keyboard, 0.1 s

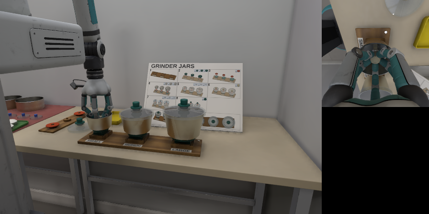R -244 251 764, 0 100 0, 93 0 37, 21, tips 0 -18 146, 17 -6 145, 10 16 146, -11 15 145, -18 -6 145. Base. Camera 346, 0 27 96, 100 1 0

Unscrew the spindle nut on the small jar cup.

> r1 q11 x14
